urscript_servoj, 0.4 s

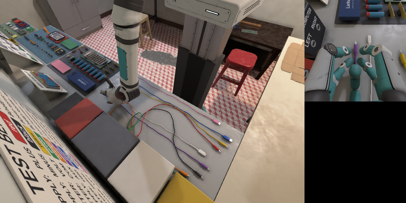R joints -4 81 89 94 -49 132, 545 -156 44, 10 -75 -65, -65 45 -61, 25, tips 0 -29 146, 28 -9 147, 7 10 146, 12 -17 93, -11 -3 146. Torso joints 940. Base. Camera 717 393 669, -40 -44 -80, -72 70 -3
servoj([-0.0693, 1.4194, 1.5592, 1.6458, -0.8584, 2.3050])
rq_move(214)
set_thumb([0.000, -0.029, 0.146])
set_index([0.028, -0.009, 0.147])
set_middle([0.007, 0.010, 0.146])
set_ring([0.012, -0.017, 0.093])
set_little([-0.011, -0.003, 0.146])
set_torso([0.940])
set_base([0.000, 0.000, 0.0000])

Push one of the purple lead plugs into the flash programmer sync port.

servoj([-0.0208, 1.5038, 1.4686, 1.6029, -0.8632, 2.2963])
set_middle([0.007, 0.009, 0.147])
set_base([0.000, 0.000, 0.0001])
